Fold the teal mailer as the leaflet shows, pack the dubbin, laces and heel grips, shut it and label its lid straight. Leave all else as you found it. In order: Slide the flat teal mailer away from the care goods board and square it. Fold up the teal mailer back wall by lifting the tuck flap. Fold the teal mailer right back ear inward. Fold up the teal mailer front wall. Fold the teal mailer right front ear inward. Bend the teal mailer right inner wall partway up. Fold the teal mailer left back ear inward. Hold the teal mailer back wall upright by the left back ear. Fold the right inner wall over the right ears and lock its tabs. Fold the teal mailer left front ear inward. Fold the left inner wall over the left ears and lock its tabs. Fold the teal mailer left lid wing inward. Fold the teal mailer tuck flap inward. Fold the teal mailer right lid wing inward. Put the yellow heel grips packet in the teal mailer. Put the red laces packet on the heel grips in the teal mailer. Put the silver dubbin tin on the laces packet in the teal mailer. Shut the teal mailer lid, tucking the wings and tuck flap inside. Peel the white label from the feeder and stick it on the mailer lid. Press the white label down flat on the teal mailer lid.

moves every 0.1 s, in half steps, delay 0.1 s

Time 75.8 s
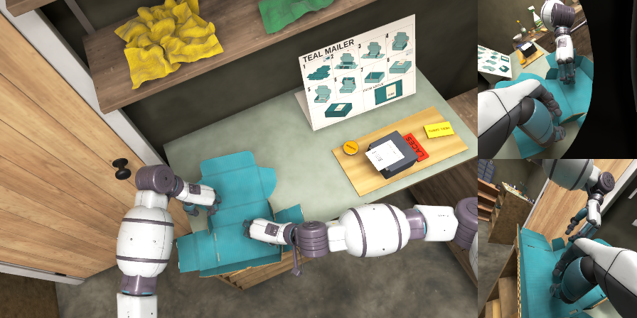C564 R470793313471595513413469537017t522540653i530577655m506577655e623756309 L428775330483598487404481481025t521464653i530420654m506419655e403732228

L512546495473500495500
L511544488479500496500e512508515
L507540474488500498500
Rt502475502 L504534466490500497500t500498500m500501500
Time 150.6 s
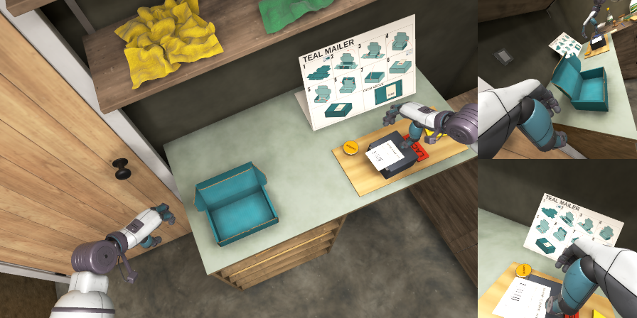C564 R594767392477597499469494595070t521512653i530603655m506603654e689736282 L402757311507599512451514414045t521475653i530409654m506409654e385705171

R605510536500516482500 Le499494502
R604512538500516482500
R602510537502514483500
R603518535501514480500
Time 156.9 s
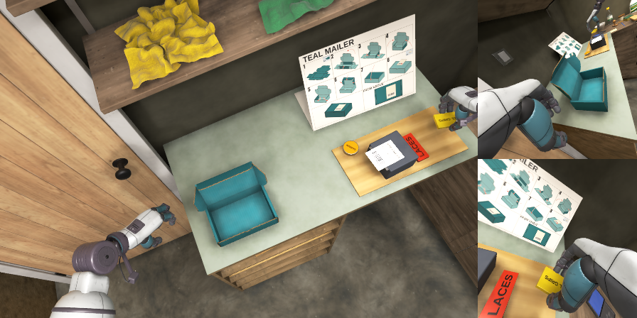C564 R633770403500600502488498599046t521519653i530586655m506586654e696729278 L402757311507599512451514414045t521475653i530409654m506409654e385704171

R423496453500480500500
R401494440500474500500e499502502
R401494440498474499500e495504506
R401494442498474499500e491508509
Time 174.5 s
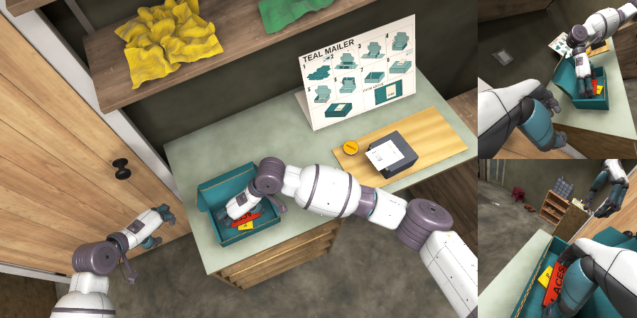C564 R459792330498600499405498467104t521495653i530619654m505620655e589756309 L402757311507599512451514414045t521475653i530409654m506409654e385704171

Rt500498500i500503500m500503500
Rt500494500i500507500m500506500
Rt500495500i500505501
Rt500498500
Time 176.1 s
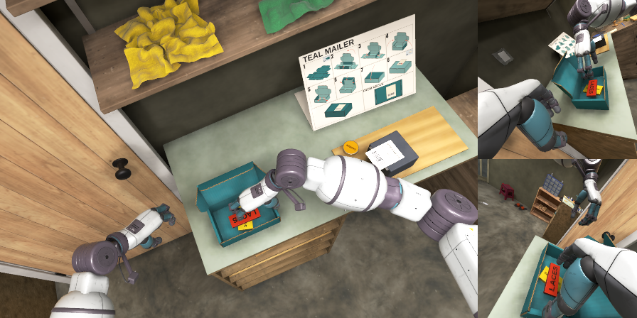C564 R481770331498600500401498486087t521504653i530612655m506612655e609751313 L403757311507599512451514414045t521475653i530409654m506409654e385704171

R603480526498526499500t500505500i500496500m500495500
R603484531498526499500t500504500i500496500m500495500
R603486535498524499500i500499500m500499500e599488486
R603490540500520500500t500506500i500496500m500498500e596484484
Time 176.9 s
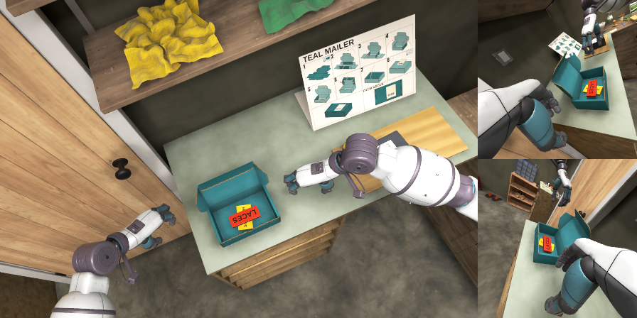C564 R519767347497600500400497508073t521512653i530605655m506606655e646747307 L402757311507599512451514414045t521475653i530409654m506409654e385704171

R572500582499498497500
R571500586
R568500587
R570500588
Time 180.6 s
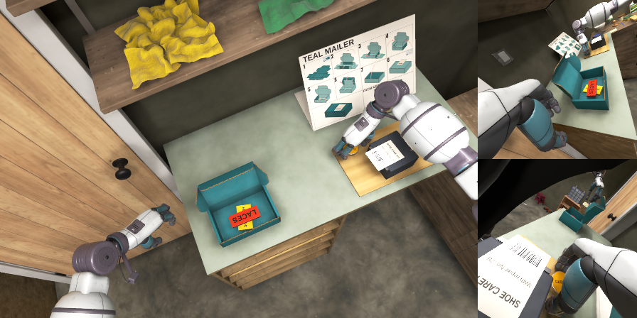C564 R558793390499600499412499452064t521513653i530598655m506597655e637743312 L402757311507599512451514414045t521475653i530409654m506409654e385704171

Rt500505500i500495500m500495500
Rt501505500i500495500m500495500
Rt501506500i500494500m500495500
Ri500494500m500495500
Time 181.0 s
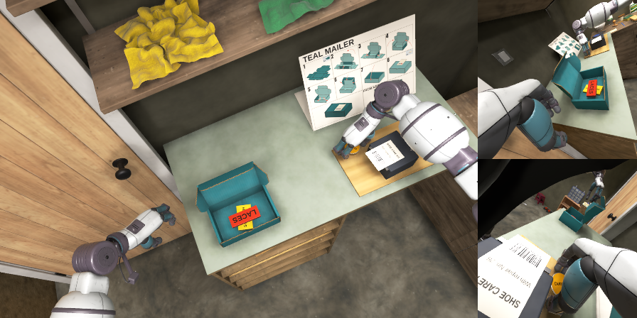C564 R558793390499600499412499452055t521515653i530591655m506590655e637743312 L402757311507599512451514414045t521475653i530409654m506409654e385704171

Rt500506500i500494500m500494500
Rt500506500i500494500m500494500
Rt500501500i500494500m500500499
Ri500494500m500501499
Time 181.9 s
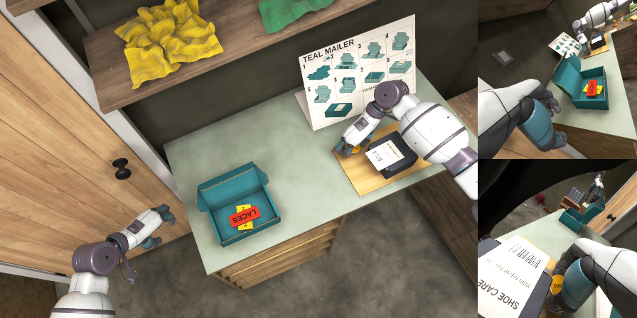C564 R557793389499600499412498452047t521517653i530581655m506588654e637743312 L402757311507599512451514414045t521475653i530409654m506409654e385704171

Rt502520497i500489496m500495498
Rt502520497i500487496m500493498
Rt502520497
Ri499488497
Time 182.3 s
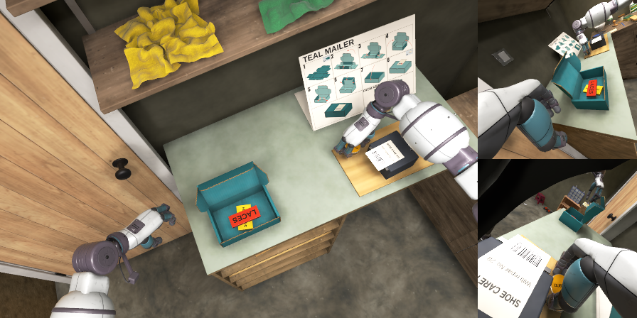C564 R558793390499600500412499452044t521518653i531579654m505587654e637743312 L402757311507599512451514414045t521475653i530409654m506409654e385704171

hold
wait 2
R497500501
R497490501
R498474499
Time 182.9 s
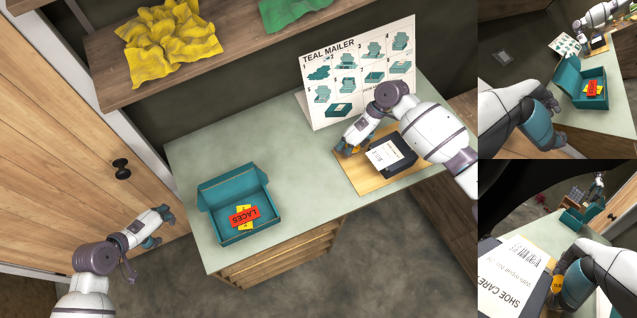C564 R557792390499600499412499452044t521519653i530580655m505587654e637742313 L402757311507599512451513414045t521475653i530409654m506409654e385704171

R500444500t501515498i500491498m501495499
R500420500
R500404500t501516498
R500408500t502517498i499489497m500493498e509462514
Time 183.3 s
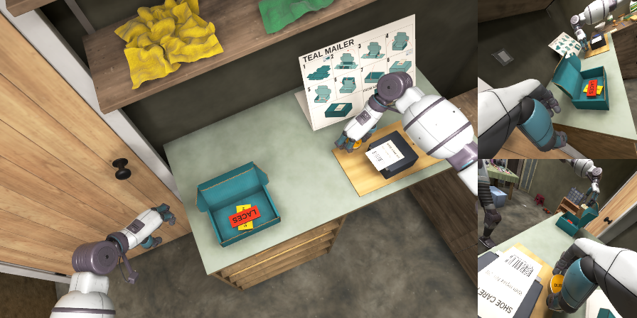C564 R557778390499600500412499452044t521519653i530580655m506587655e638738314 L402757311507599512451514414045t521475653i530409654m506409654e385704171

R500440500t502519497i499488496
R500478500t502520497
hold
hold
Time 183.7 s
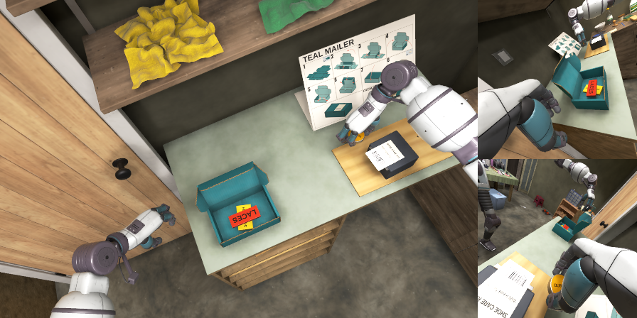C564 R557771390499600499412499452044t521519653i530580655m505587655e639734315 L402757311507599512451514414045t521475653i530409654m506409654e385704171

R475494462500510500500
R450490422500518500500
R434488401500524500500
R433486403499524502500e539526473
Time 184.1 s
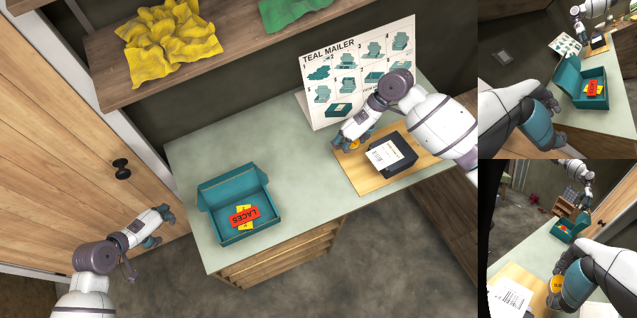C564 R548769375499600500407499464044t521519653i530580655m505587655e645739312 L402757311507599512451514414045t521475653i530409654m506409654e385704171

R428490404499526502500
R426494408499526502500
R421496410499526502500
R418496415499528502500
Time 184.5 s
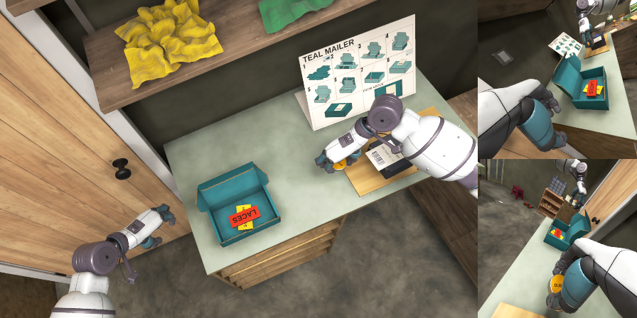C564 R532767357499600500402499481044t521519653i530580655m505587655e649743308 L402757311507599512451513414045t521475653i530409654m506409654e385704171

R413496419499528502500
R409498424499530502500
R405498431501530503500
R401500440501528503500e445516510
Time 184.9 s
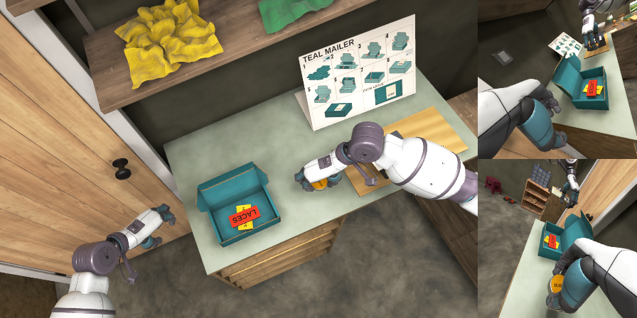C564 R514767342499600500400499502044t521519653i530580655m505587655e642748308 L402757311507599512451513414045t521475653i530409654m506409654e385704171

R396504449499510502500e426512516
R392508456499492502500
R389514463500480500500t501517498i499490497
R389518467502478501500t501516498i499491498m501494498
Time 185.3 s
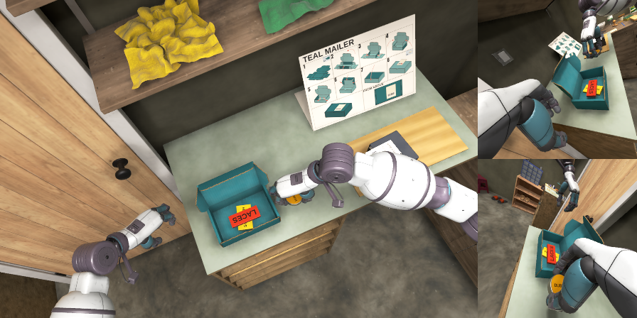C564 R495768334499600500400499499044t521519653i530580655m505587655e625750311 L402757311507599511451513414045t521475653i530409654m506409654e385704171

R389522470502480501500t501517498i499490497
R390526473501484503500t501519498i500488497m501493498
R390524477t501520497
R393532481
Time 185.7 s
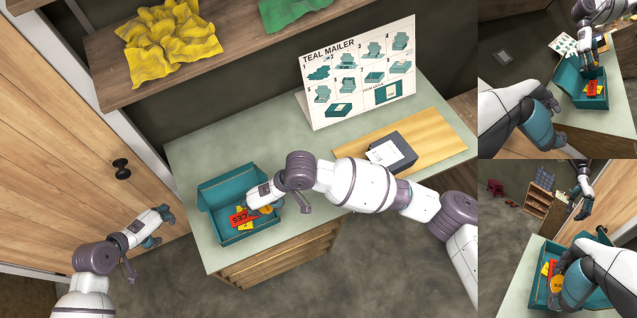C564 R469774328498600499401498488044t521519653i530580655m506587655e604752312 L402757311507599511451513414045t521475653i530409654m506409654e385704171

R419556487500500500500e431514489
R448578491e462524483
R479572498
R496546500
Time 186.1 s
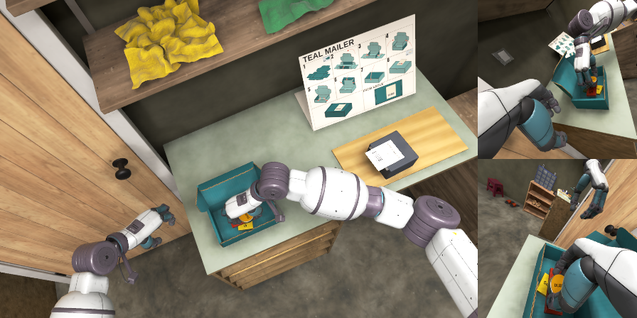C564 R459787327499600499401499488044t521519653i530580655m506587655e593756309 L402757311507599512451513414045t521475653i530409654m506409654e385704171

R504520502
R503508499t502515498i499491497m500494498
hold
hold
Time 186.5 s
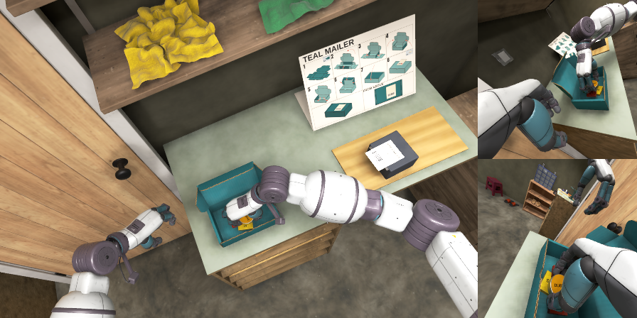C564 R459788327498600500401498488044t521518653i530580655m506587654e594757309 L402757311507599512451514414045t521475653i530409654m506409654e385704171

Rt501513499i500493498m500495499
R502504501t500505500i500498500m500499500
Rt499500500i500501500m500501500
Rt500499500
R502504501500500500500i500501500m500501500
Rt500499500i500501500m500501500
Rt500497500i500504500m500503500
Rt500494500i500510500m500508500
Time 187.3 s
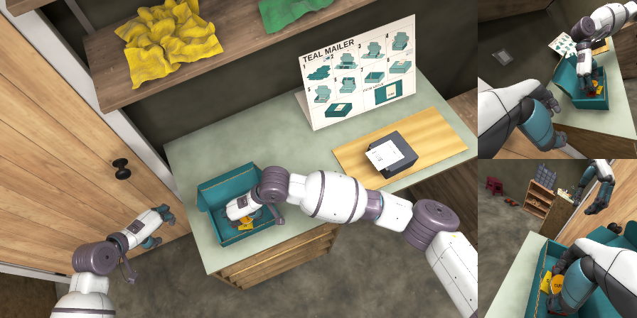C564 R459788327498600500401498488049t521516653i530582655m506589655e594757309 L402757311507599512451514414045t521475653i530409654m506409654e385704171

Rt501492500i500518500m500510500
Rt501490500i499525499m500510500
R500504500t501492499i499522498
Rm500504500
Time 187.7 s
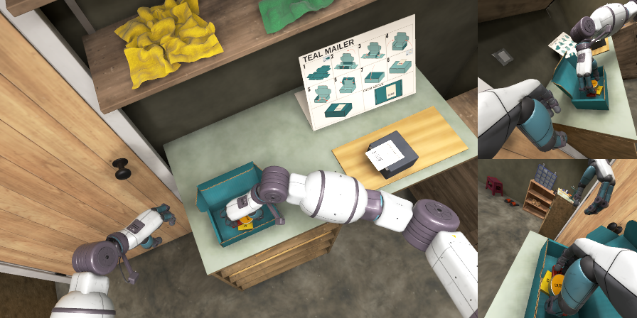C564 R459789327498600500401498488073t521508653i530603654m506599654e594757309 L402757311507599512451514414045t521475653i530409654m506409654e385704171

Rt500501500i500498500
Rt500504500i501495501
R502494501t500507500i501492501
R500456500t500507500i500495501
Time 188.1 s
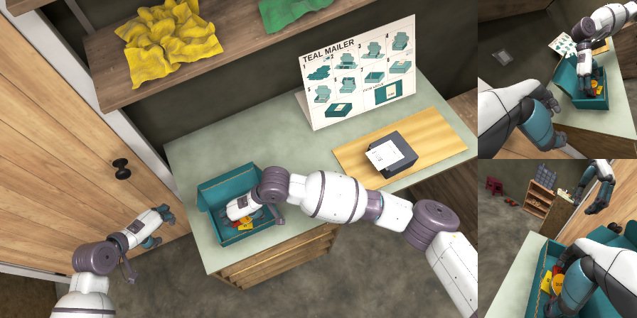C564 R459789327498600500401498488075t522508653i530606654m505601654e594757309 L402757311507599512451514414045t521475653i530409654m506409654e385704171

R505418503m500499500
R537416506501506494500t500510500i500493500m500495499
R576448510501512485500t500501500i500499500m500499500
R599468517500516482500t500503500i500497500m500497500
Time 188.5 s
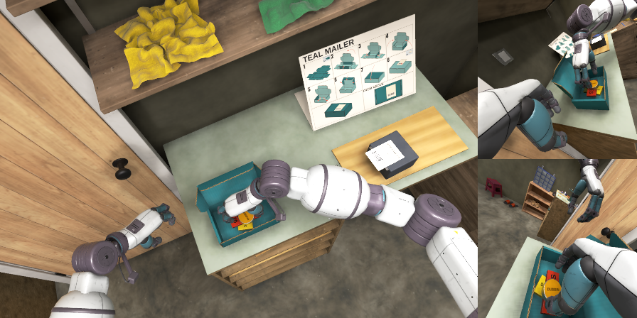C564 R464776327501600500400501491062t522517653i530599654m506599654e598751313 L402757311507599512451514414045t521475653i530409654m506409654e385704171

R601470523501516485500t499504500i500496500m500496500e571470519
R597474530499518493500m500495500
R593476534500522500500
R593478537500524504500t500505500i500497500
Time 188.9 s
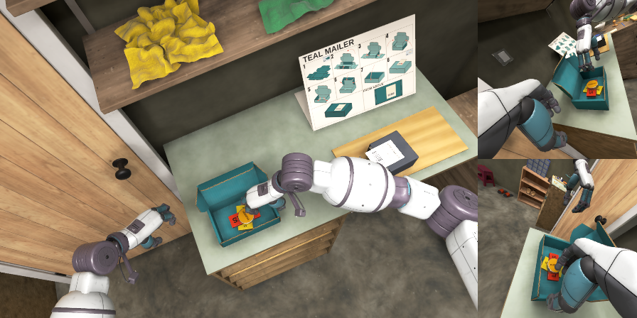C564 R487769333508600500400508505054t521521653i530595654m506595654e615748314 L402757311507599512451514414045t521475653i530409654m506409654e385704171

R591476538502524505500t500500501i500499500
R587476540501528507500t500501500i500499500m500499500
R575472546503530508500t500499500i500501500m500500501
R550476564501528507500
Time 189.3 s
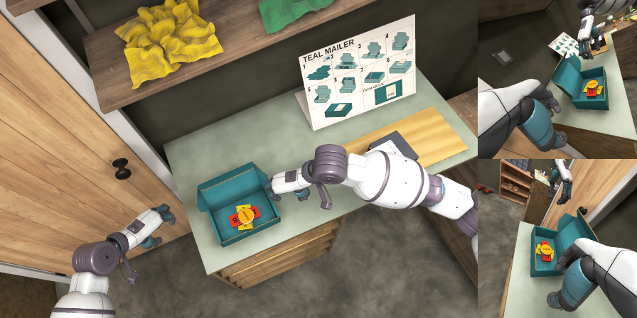C564 R502765340503600500402503522051t521522653i530594654m506594654e632747311 L402757311507599512451514414045t521475653i530409654m506409654e385704171

R522478583501526507500 L502502505500498500500t500502500i500498500m500498500
R498482596501524507500m500500499 L517506536495490502500t500503500i500496500m500497500
R479484593502522505500m500500499e471484517 L535510568492480503500m500497500
R450490566503518504500e444484521 L548510586491472504500
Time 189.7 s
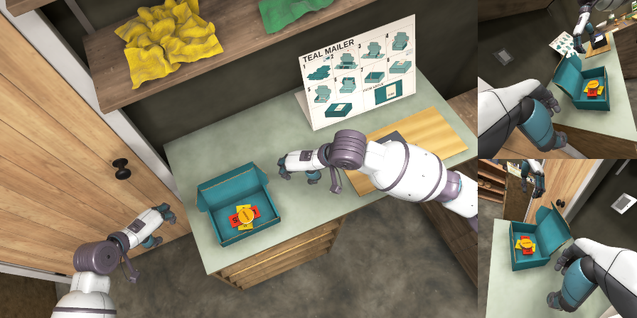C564 R505759359497600500409497541052t521522653i530594654m506594654e632745313 L406758317506599509456511411050t521477653i530406654m506407654e385706177

R422496534502516501500 L549508584491470504500
R404498511503514499500 L546508580491472504500
R407496506503514499500 L539508572494474504500
R437498504 L527506548496482503500
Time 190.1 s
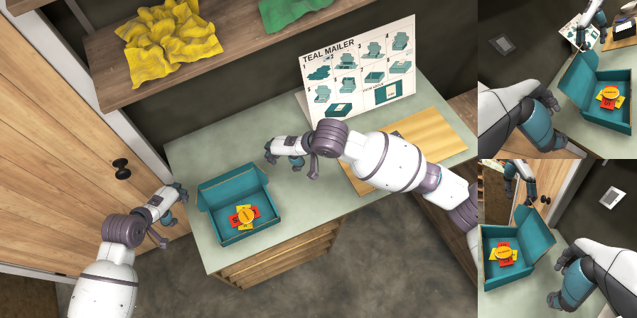C564 R491759364497600501413497549052t521522653i530594654m506594654e615744316 L414760331502600503472504404052t521478653i530406654m506406654e387709194

hold
L504498502
hold
hold
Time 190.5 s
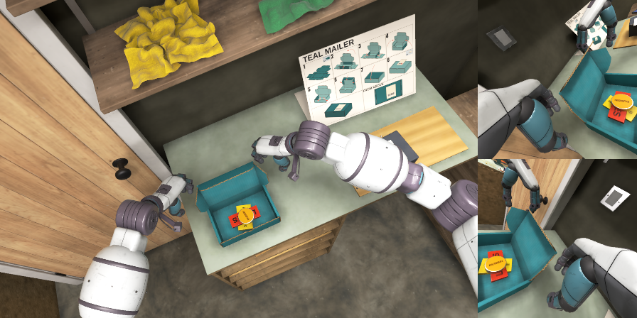C564 R486758365497600501414497551052t521522653i530594654m506594654e613743317 L416760335501600502478503403052t521478653i530406654m506406654e387710197

hold
R497504501 L497504501
R497502501
hold
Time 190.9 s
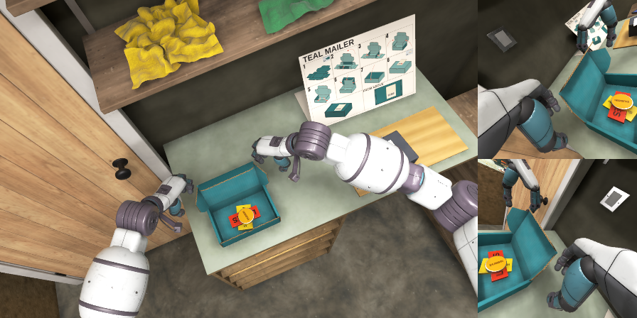C564 R486759365497600502414497551052t521522653i530594654m506594654e612744317 L416760335501600503478503403052t521478653i530406654m506406654e387710197

L500500500
hold
R500502500
R480502492502496501500 L520500510502504501500e502496510
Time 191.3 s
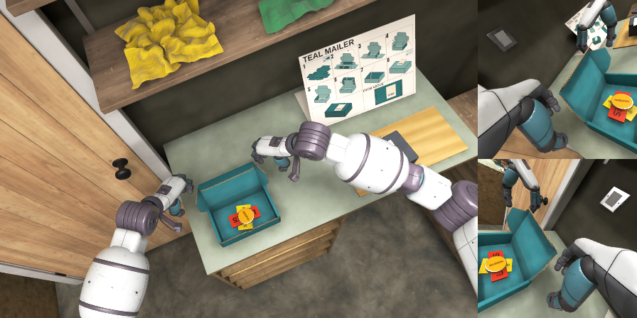C564 R486759365497600502414497551052t521522653i530594654m506594654e612744317 L416760335501600503478503403052t521478653i530406654m506406654e387710197

R443502475501490503500 L557500525503512499500e506502532
R427498458502490505500 L577500526504514500500e508506533
R444498451504496506500 L570500509505506498500
R466490458506498510500 L552492495511502497500
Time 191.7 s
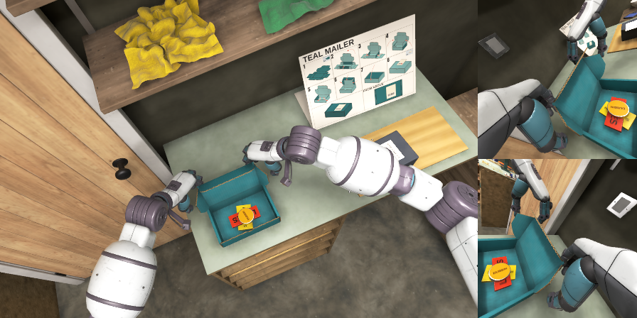C564 R474759358494600503412494547052t521521653i530594654m506594654e605745316 L428760339502600505471506404052t521478653i530406654m506406654e388710201

R471494460508494515500 L550490494516506495500
R477498470510488521500 L540496496522510493500
R489504481511486526500i500499500 L522506493526514489500t501499500
R506514480510482528500t501502500 L509516482529518488500
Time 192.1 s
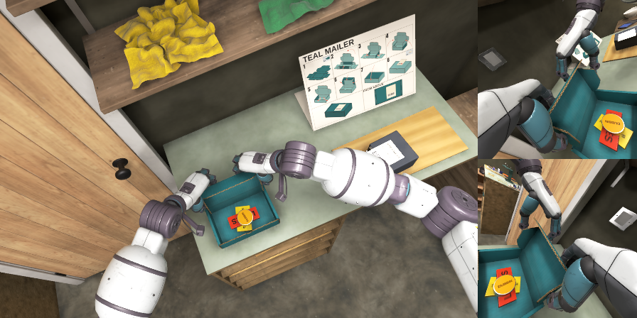C564 R470758352484598508411482541054t521520653i529595654m506594654e608751313 L436759338505598517467517407054t521480653i530405654m506406654e388712196

R516520465510478528500 L511522465526522489500t501498500
R519524458508474524500t501504500e567540469 L513524457523524490500
R520528461506472523500t501506500i500497500m500498500e562530476 L512528459520528488500t501497499
R516528470502470521500e553520480 L509528469518530487500
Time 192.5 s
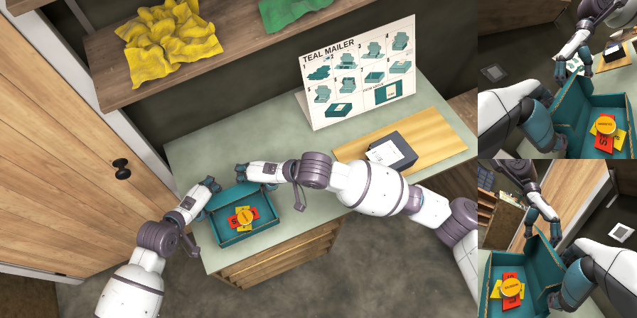C564 R472762345463592510411461523052t522522653i529595654m506594654e620759307 L439763331518593533454538420053t521479653i530405654m506406654e387715184

R515530476502468519500 L506530476516530486500t501497500
R513528480501468516500t499501500 L504526479514532487500
R510530480499466515500i501498500m500501500 L506528480511534488500
R511528483500464513500t499499500i501499500 L505524482510536489500e511542513
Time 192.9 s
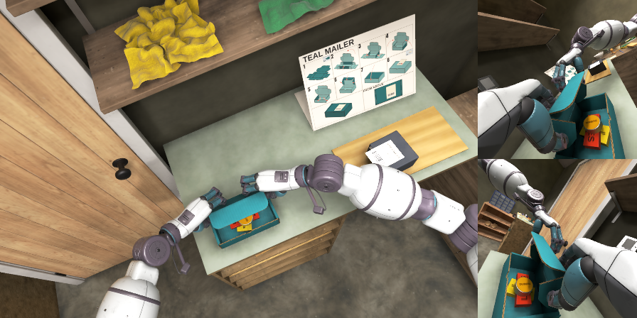C564 R474766340451587503413451506049t522524653i529594655m506593654e627762304 L441767327532588536443548433053t522479653i530405654m506406654e388723181

R510528485498464512500 L504524484509536491500t500497500
R508524488498474504500 L504520488502526496500
R503518490499492488500i501499500 L505518491492508507500i500501500
R500510491501506476500t499500500 L505510494485494517500
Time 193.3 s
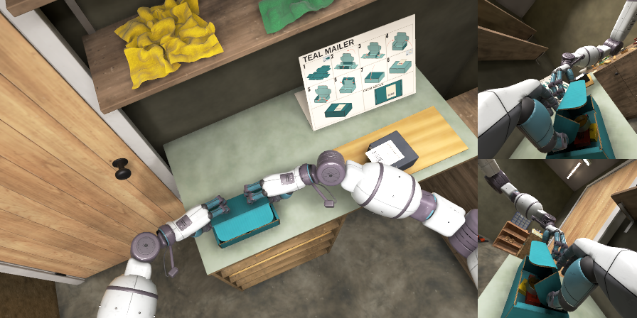C564 R476770337447584493416446489052t522522654i529595655m506594654e627763303 L442772323542585532433553447053t522478653i530405654m506406654e389728184

R500510491502512470500 L506508492480488521500t499497499
R502512492503512468500t501501500i500499500 L505508494479486523500
R500512496503512468500e486454531 L505508496479486523500
R499508497501510476500e487464525 L503506499484490519500t500497500
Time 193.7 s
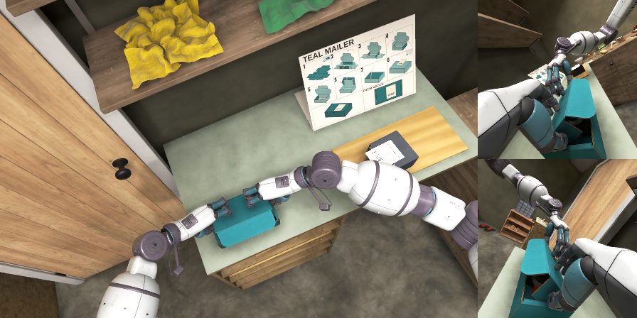C564 R477773336467594498406467497053t521521654i530596655m506594654e625755309 L442775321524595522432533434053t521479653i530405654m506406654e388721185

R498504499502506488500
Ri500498500 L502502501498498504500
Rm500501500 Lt501496500i500502500
hold
